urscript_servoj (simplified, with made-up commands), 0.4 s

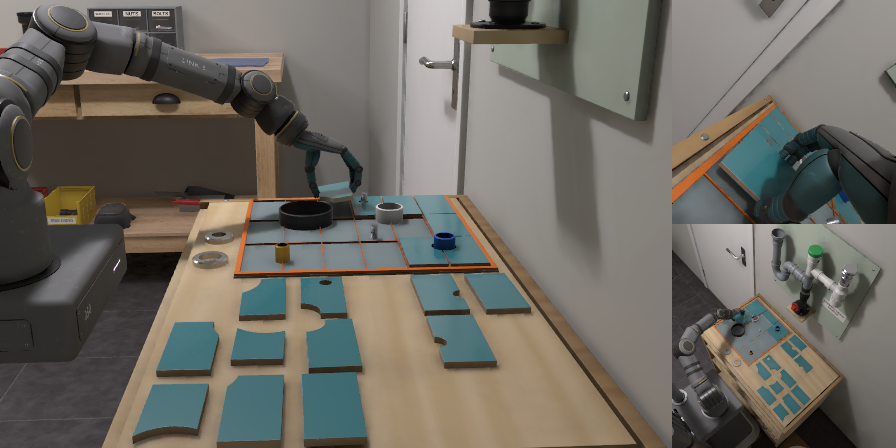R joints -89 64 -61 81 21 29 47, 499 380 58, 18 -4 -98, 98 -1 18, 51, tips 12 6 104, 18 69 105, 3 70 105. Torso joints 482. Base. Camera 432 -878 406, 5 95 -31, 100 -6 0
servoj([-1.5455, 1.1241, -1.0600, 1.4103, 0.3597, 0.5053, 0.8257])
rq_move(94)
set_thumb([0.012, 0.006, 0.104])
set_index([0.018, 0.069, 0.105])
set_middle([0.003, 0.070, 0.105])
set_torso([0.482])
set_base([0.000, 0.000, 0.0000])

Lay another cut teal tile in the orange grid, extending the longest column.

servoj([-1.5335, 1.1640, -1.0400, 1.4070, 0.3690, 0.4740, 0.8451])
rq_move(141)
set_thumb([0.013, 0.025, 0.102])
set_index([0.017, 0.058, 0.104])
set_middle([0.003, 0.064, 0.104])
set_base([0.000, 0.000, -0.0001])
